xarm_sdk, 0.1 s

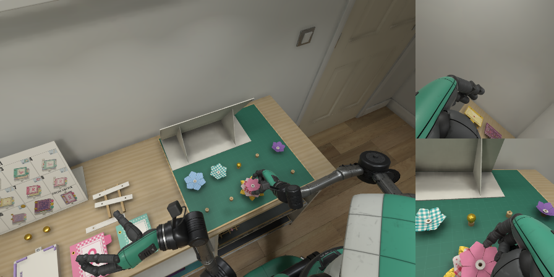R 465 11 902, 28 42 -86, 86 -50 4, 33, tips 15 13 125, 15 78 125, 6 44 71, -10 40 63, -21 39 57. L 383 527 1247, 73 67 -14, 65 -74 -16, 96, tips 15 12 123, 21 -106 124, 4 -106 125, -13 -107 122, -28 -104 102. Base. Camera 140 351 1829, 54 -23 -81, -42 -91 -2
right.set_servo_cartesian([465.4, 10.8, 901.6, 177.7, -30.3, 60.9])
right.set_gripper_position(291)
right.move_thumb(14.9, 12.9, 124.5)
right.move_index(14.7, 78.0, 125.3)
right.move_middle(6.3, 43.6, 71.2)
right.move_ring(-9.9, 40.0, 63.2)
right.move_little(-21.2, 39.1, 57.2)
left.set_servo_cartesian([382.7, 527.2, 1247.4, -131.2, -77.7, -6.8])
left.set_gripper_position(850)
left.move_thumb(15.0, 12.0, 123.1)
left.move_index(21.1, -105.6, 124.2)
left.move_middle(3.9, -106.2, 125.3)
left.move_ring(-12.6, -106.9, 121.5)
left.move_little(-28.1, -104.4, 102.2)
base.move(0.0, 0.0, 0.0)

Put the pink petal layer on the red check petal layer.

right.set_servo_cartesian([465.6, 10.9, 895.2, 177.6, -30.4, 60.9])
right.set_gripper_position(161)
right.move_thumb(15.0, 15.9, 124.5)
right.move_index(14.9, 75.4, 125.2)
right.move_middle(6.3, 43.5, 71.9)
right.move_ring(-10.0, 40.2, 62.9)
right.move_little(-20.9, 39.1, 57.1)
left.set_servo_cartesian([382.5, 526.9, 1247.6, -131.0, -77.8, -7.0])
base.move(0.0, 0.2, 0.0)
